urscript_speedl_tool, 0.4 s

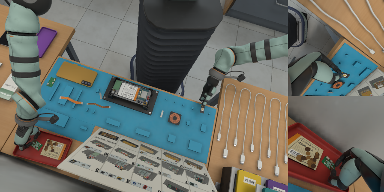R -352 716 92, -3 100 -5, -54 -5 -84, 4, tips 15 27 91, 15 51 92, 5 36 62. L 292 684 238, -45 6 -89, 5 -99 -9, 0, tips 14 -35 104, 15 -44 105, 5 -38 52. Base. Camera 724, 7 93 36, 100 -8 0

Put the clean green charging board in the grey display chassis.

speedl(in_tool([-0.006, -0.009, -0.086, -0.01, 0.00, -0.06]), a=5) # right
rq_move(242) # right
set_thumb([0.000, 0.000, 0.000]) # right
set_index([0.000, 0.000, 0.000]) # right
set_middle([0.000, 0.000, 0.000]) # right
speedl(in_tool([0.000, 0.000, 0.000, 0.00, 0.00, 0.00]), a=5) # left
rq_move(255) # left
set_thumb([0.000, 0.000, 0.000]) # left
set_index([0.000, 0.000, 0.000]) # left
set_middle([0.000, 0.000, 0.000]) # left
set_base([0.000, 0.000, 0.000])
